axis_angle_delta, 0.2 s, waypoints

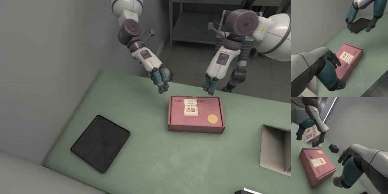R 789 -343 1069, 25 28 -93, 63 68 38, 57, tips 21 19 153, 30 97 155, 6 97 155. L 703 -130 1044, -12 1 -99, -97 20 12, 55, tips 21 -20 153, 30 -96 155, 6 -96 154. Base. Camera 1214 -169 1654, -49 -30 -82, -34 93 -14

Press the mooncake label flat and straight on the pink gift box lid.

right position: 0.0 0.0 0.0; rotation: -0.73 0.63 -0.26 0.1; gripper: 6.0; thumb: 0.0 -0.2 0.0; index: 0.0 0.1 0.0; middle: 0.0 0.0 0.0
left position: -3.0 4.9 1.4; rotation: -0.10 -0.50 -0.86 3.0; gripper: 6.0; thumb: 0.0 0.3 0.0; index: 0.0 -0.2 0.0; middle: 0.0 -0.2 0.0
base: 0.0 0.0 0.0
